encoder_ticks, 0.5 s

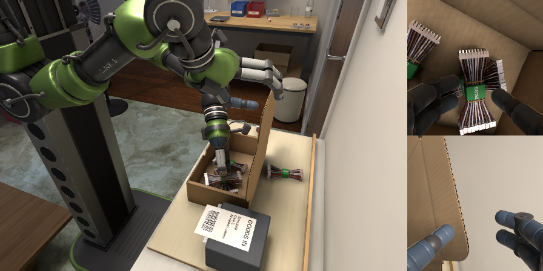R joints -6 -1 124 28 -111 6, 531 -73 1108, 71 45 -54, 66 -16 73, 44, tips 0 -31 145, 12 30 146, -12 30 146. L joints -26 -7 89 47 -44 108, 449 -32 844, 23 -19 -95, 29 -92 26, 34, tips 0 26 145, 12 -25 147, -12 -25 147. Torso joints 756. Base. Camera 584 -501 1333, -30 74 -60, 93 37 -2
1981,2041,3463,2366,786,2121,44,0,-31,145,12,30,146,-12,30,146,1751,1973,3063,2578,1548,3280,34,0,26,145,12,-25,147,-12,-25,147,756,0,0,2048

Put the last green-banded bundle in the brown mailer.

1980,2041,3463,2365,787,2121,44,0,-31,145,12,29,146,-12,30,146,1780,1929,3190,2532,1481,3327,34,0,26,145,12,-25,147,-12,-25,147,756,0,0,2048
